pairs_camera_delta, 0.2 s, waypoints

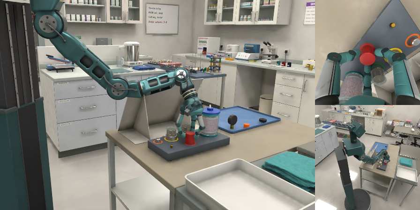R 139 121 1184, -2 96 27, -67 -22 71, 43, tips 0 -29 152, 26 15 153, -26 15 152. Base. Camera 508, 1 -97 -26

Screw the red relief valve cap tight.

position x=+0 y=+0 z=-1 rotation rx=+0.5 ry=-27.4 rz=-7.7 grip=+1 thumb thumb_x=+0 thumb_y=-1 thumb_z=+0 index index_x=+0 index_y=+0 index_z=+0 middle middle_x=+0 middle_y=+0 middle_z=+0 | base forward=+0 left=+0 turn_left=+0.0
